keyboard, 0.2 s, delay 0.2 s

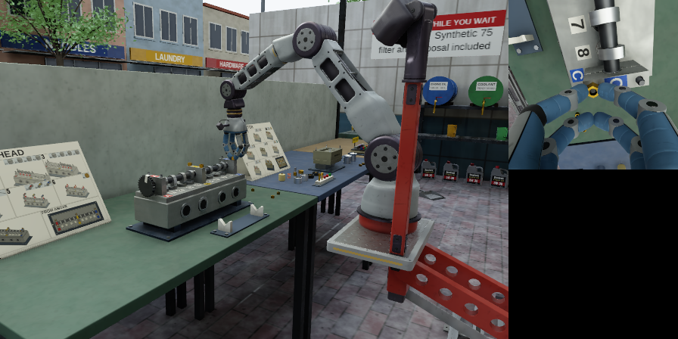R -66 243 1462, 5 100 5, -76 0 66, 8, tips 18 -12 147, 18 12 147, -18 6 144, -18 -6 144. Base. Camera 441, 0 20 98, 100 -2 0

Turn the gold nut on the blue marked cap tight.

> d1 s7 e24 x8
